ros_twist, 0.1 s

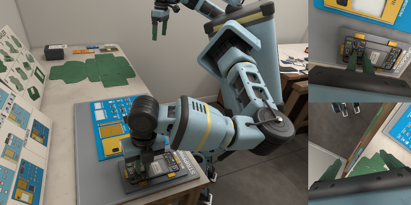R 425 77 271, 0 0 -100, 0 100 0, 110. L 208 670 39, 1 -3 -100, -71 -71 1, 16. Base. Camera 50 990 518, 32 -77 -56, -91 -42 5

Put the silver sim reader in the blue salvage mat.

right_twist: {linear: {x: 0.000, y: 0.000, z: 0.000}, angular: {x: 0.00, y: 0.00, z: 0.00}}
right_gripper: {position: 0.110}
left_twist: {linear: {x: 0.000, y: 0.000, z: 0.000}, angular: {x: 0.00, y: 0.00, z: 0.00}}
left_gripper: {position: 0.013}
cmd_vel: {linear: {x: 0.000, y: 0.000}, angular: {z: 0.00}}
